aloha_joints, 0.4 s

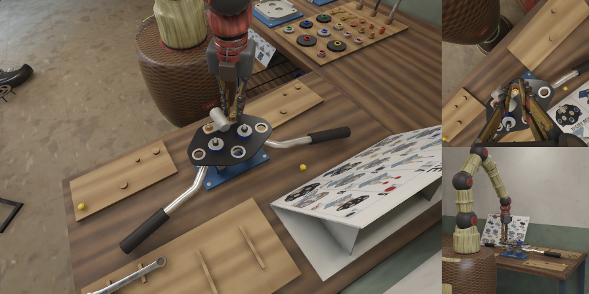R joints 2 -7 35 115 0 37 36, 429 -14 991, -1 0 -100, 62 79 0, 18. Torso joints 245. Camera 807 -197 1422, -54 20 -82, 43 90 -7
[0.036, -0.119, 0.613, 2.003, -0.002, 0.646, 0.633, 0.13, 0.245]

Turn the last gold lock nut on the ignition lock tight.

[0.030, -0.116, 0.612, 1.999, -0.003, 0.648, 0.919, 0.06, 0.245]
